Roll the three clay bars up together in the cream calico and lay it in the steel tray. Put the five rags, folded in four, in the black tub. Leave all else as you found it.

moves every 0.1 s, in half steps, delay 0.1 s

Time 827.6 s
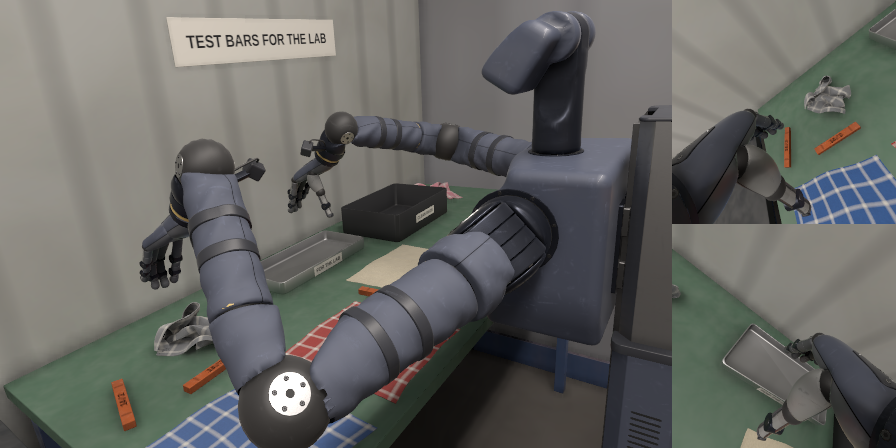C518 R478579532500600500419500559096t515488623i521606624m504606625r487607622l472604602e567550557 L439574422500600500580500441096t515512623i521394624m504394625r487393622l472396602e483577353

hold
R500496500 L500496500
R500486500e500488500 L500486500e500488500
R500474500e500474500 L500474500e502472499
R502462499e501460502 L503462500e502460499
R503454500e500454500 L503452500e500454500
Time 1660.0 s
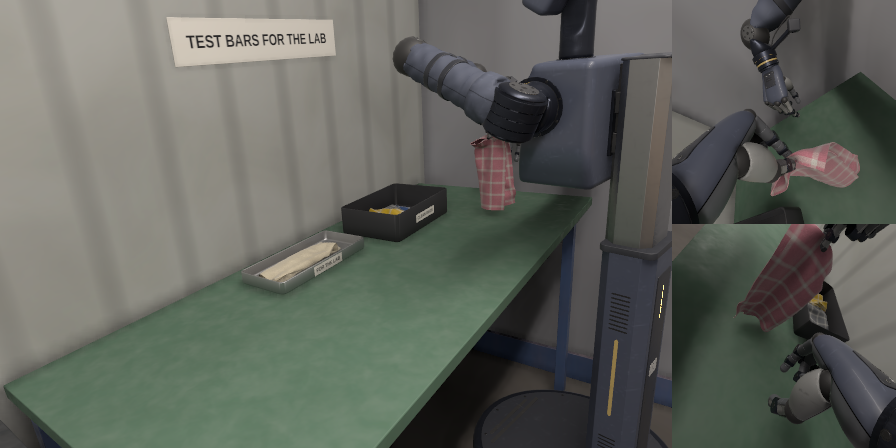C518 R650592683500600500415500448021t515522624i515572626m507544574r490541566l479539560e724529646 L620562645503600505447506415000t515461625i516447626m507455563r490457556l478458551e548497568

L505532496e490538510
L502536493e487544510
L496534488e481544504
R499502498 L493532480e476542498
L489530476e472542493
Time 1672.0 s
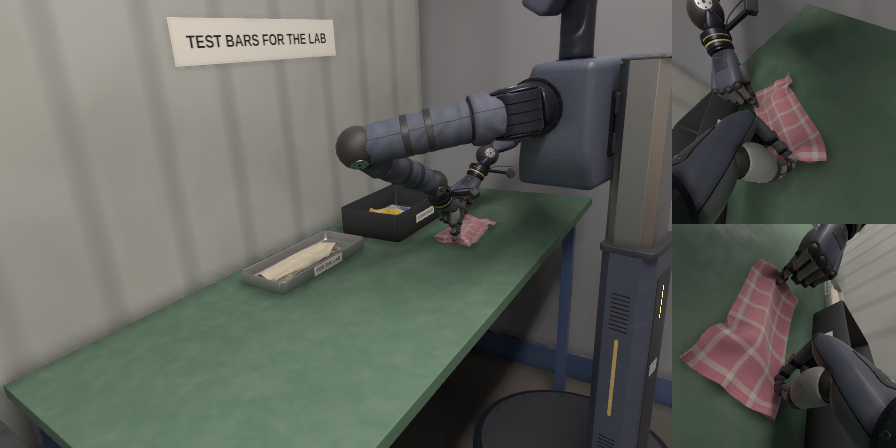C518 R593626634480597514430496428000t514542623i518551625m507545563r490543556l478542551e684539661 L578624586505600507447509416000t515461625i516446626m507455563r490457556l478458551e509541514

R510500520
R510500517
R511496514
R510492513
R508484511
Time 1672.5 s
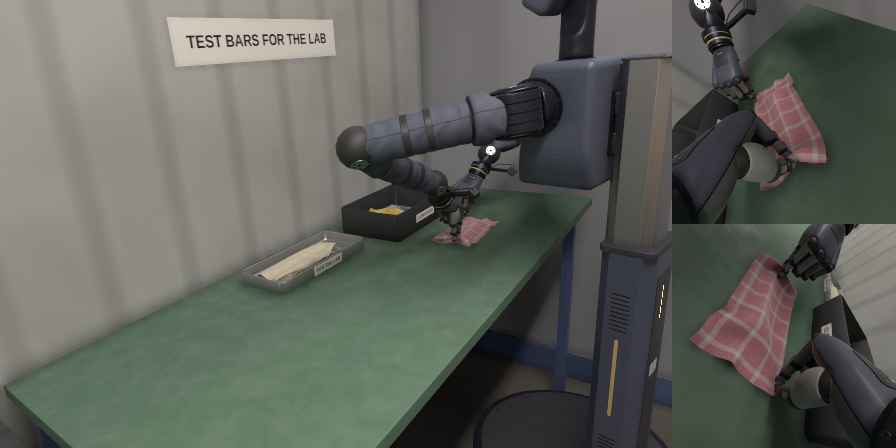C518 R596626639480597514430496428000t514541624i517551625m507545563r490543556l478542551e689540660 L578624585505600507447509416000t515461625i516447626m507455563r490457556l478458551e509541514

R510478510t502509497
R510474510
R511474512e516484498
R518472517499502498500e520478497
R524468519498504497500e528482494
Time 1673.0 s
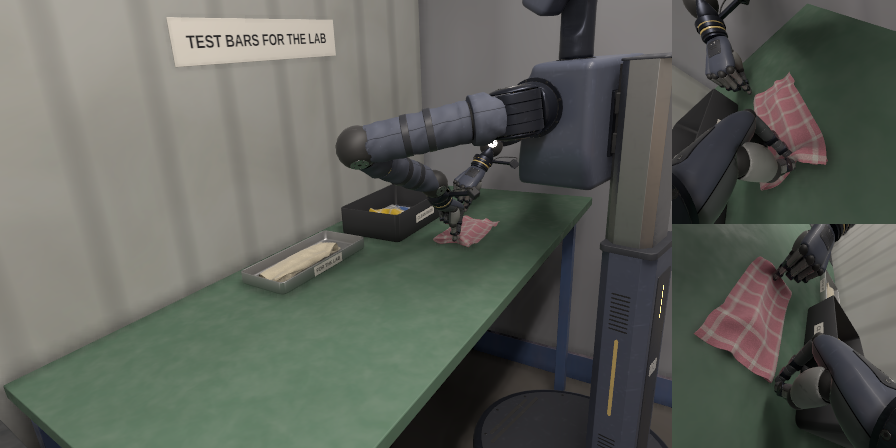C518 R599620643480597514430496428000t513541624i517550625m507545563r490543556l478542551e693537660 L578624586504600507447509416000t515461625i516447626m507455563r490457556l478458551e509541514

R532466523497506492500
R536462528496506491500t502503499i501496499
R540460530493508490500i501497499m500500502r500499502l501500502
R540462530492510489500t502502499m500499503r500499503l501499503
R539464528492510489500m500499504r500499503
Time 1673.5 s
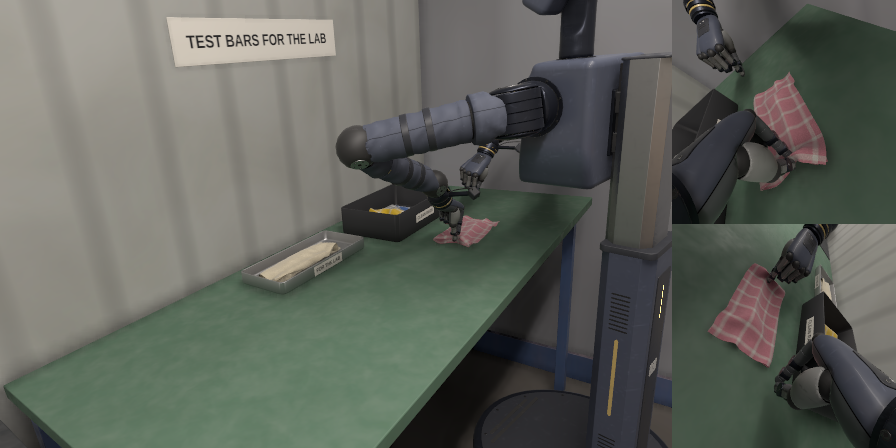C518 R608610649486598511426498433000t514540624i517551625m507545563r490543556l478542551e703533657 L578624586505600507447509416000t515461625i516447626m507455563r490457556l478458551e509541514

R536466525493510490500t501504499i500499500r500499502l500499502
R531474522494508492500m500500503r500499502l500499502
R522480516495504494500t501505498i500498499
R512488509r500500501
Rt501504499i501497499
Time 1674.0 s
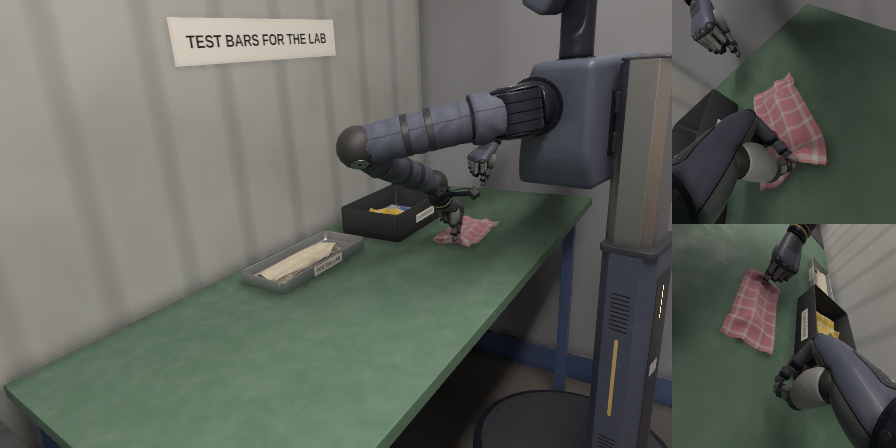C518 R617602655495600506421500438000t514540624i517551625m507544568r490541560l478540555e710530654 L578624586504600507447509416000t515461625i516447626m507455563r490457556l478458551e509541514

hold
Rm500500499
R500500500500502500500 L500498500
R502498503 L502488503
R502496506 L505478506
R503492508499502498500 L507470510498500501500
